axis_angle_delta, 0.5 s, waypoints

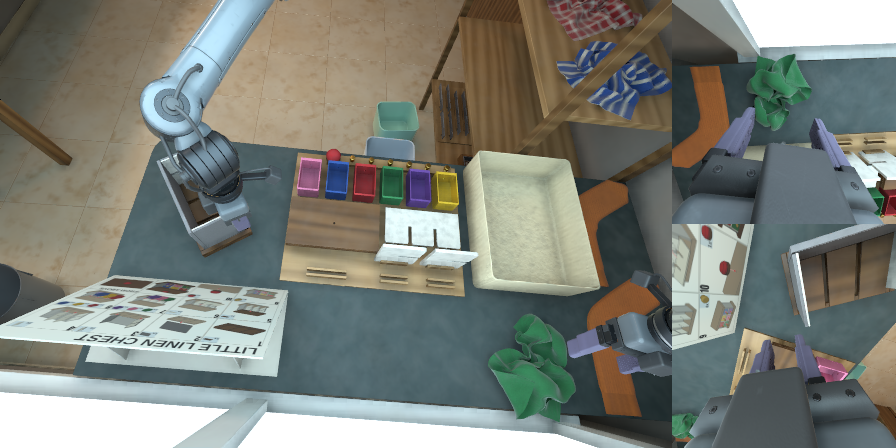R 377 -355 176, 1 0 -100, -49 -87 -1, 32. L 224 351 222, 24 7 -97, 29 -96 0, 80. Base. Camera 506 -73 796, -35 -16 -92, -56 83 7

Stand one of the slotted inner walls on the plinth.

right position: -9.0 17.4 0.1; rotation: -0.01 -0.01 -1.00 17.3
left position: 0.0 0.0 0.0; gripper: 8.0
base: 0.0 0.0 0.0
